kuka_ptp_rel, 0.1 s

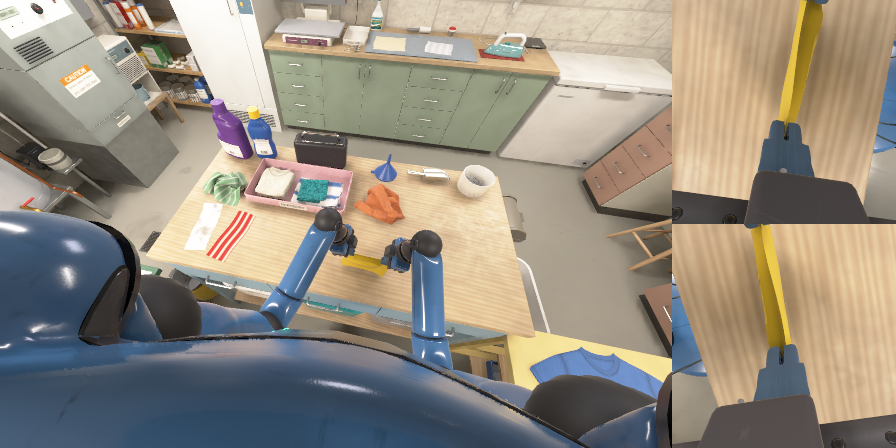R joints -11 -3 117 16 -103 -71, 427 -90 126, 13 29 -95, 99 -7 12, 2. L joints -19 2 113 15 -102 -71, 437 37 126, 11 -30 -95, -99 6 -13, 2. Torso joints 839. Base. Camera 97 14 850, 52 11 -85, 21 -98 0

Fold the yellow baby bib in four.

R: PTP_REL {A1 -0.35, A2 -1.27, A3 1.74, A4 -0.27, A5 0.43, A6 -0.08}
R: GRIP(0.0)
L: PTP_REL {A1 -0.69, A2 -1.57, A3 1.92, A4 -0.56, A5 0.76, A6 0.62}
L: GRIP(0.0)
